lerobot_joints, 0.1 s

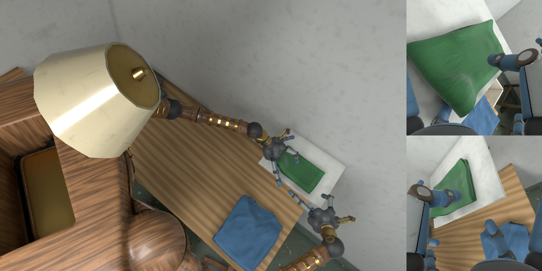R joints 58 37 -61 79 -107 62 -43, 834 -306 1242, 53 59 -60, -54 -31 -78, 70, tips 0 -45 179, 146 0 158, 0 45 179, -146 0 157. L joints 32 42 -78 81 -133 38 -7, 841 -59 1220, 54 -59 -60, 40 -44 80, 79, tips 0 46 179, 146 0 158, 1 -52 180, -145 0 158. Torso joints 761. Base. Camera 114 -362 2520, 26 42 -87, 90 -44 6
{"right_j1.pos": 58.1, "right_j2.pos": 37.3, "right_j3.pos": -61.1, "right_j4.pos": 78.9, "right_j5.pos": -107.1, "right_j6.pos": 61.9, "right_j7.pos": -42.9, "right_grip.pos": 36, "right_thumb_x.pos": 0.0, "right_thumb_y.pos": -44.8, "right_thumb_z.pos": 178.5, "right_index_x.pos": 145.9, "right_index_y.pos": 0.1, "right_index_z.pos": 157.8, "right_middle_x.pos": -0.2, "right_middle_y.pos": 45.1, "right_middle_z.pos": 178.8, "right_ring_x.pos": -146.0, "right_ring_y.pos": -0.1, "right_ring_z.pos": 157.4, "left_j1.pos": 32.5, "left_j2.pos": 42.3, "left_j3.pos": -78.3, "left_j4.pos": 81.3, "left_j5.pos": -133.2, "left_j6.pos": 38.2, "left_j7.pos": -7.3, "left_grip.pos": 40, "left_thumb_x.pos": 0.0, "left_thumb_y.pos": 46.0, "left_thumb_z.pos": 178.8, "left_index_x.pos": 145.9, "left_index_y.pos": 0.0, "left_index_z.pos": 157.5, "left_middle_x.pos": 1.2, "left_middle_y.pos": -52.3, "left_middle_z.pos": 180.4, "left_ring_x.pos": -145.5, "left_ring_y.pos": -0.1, "left_ring_z.pos": 157.5, "t1.pos": 761.3, "forward.pos": 0.0, "left.pos": 0.0, "turn_left.pos": 0.0}

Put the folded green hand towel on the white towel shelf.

{"right_j1.pos": 58.2, "right_j2.pos": 37.3, "right_j3.pos": -61.2, "right_j4.pos": 79.1, "right_j5.pos": -107.1, "right_j6.pos": 62.1, "right_j7.pos": -43.0, "right_grip.pos": 36, "right_thumb_x.pos": 0.0, "right_thumb_y.pos": -44.3, "right_thumb_z.pos": 178.4, "right_index_x.pos": 146.2, "right_index_y.pos": 0.1, "right_index_z.pos": 157.5, "right_middle_x.pos": -0.2, "right_middle_y.pos": 44.9, "right_middle_z.pos": 178.8, "right_ring_x.pos": -145.5, "right_ring_y.pos": -0.1, "right_ring_z.pos": 157.9, "left_j1.pos": 32.5, "left_j2.pos": 42.2, "left_j3.pos": -78.3, "left_j4.pos": 81.5, "left_j5.pos": -133.2, "left_j6.pos": 37.8, "left_j7.pos": -7.4, "left_grip.pos": 38, "left_thumb_x.pos": 0.0, "left_thumb_y.pos": 46.5, "left_thumb_z.pos": 178.6, "left_index_x.pos": 146.0, "left_index_y.pos": 0.0, "left_index_z.pos": 157.4, "left_middle_x.pos": 1.2, "left_middle_y.pos": -48.3, "left_middle_z.pos": 179.4, "left_ring_x.pos": -145.3, "left_ring_y.pos": -0.1, "left_ring_z.pos": 158.1, "t1.pos": 761.3, "forward.pos": -0.1, "left.pos": -0.1, "turn_left.pos": 0.0}
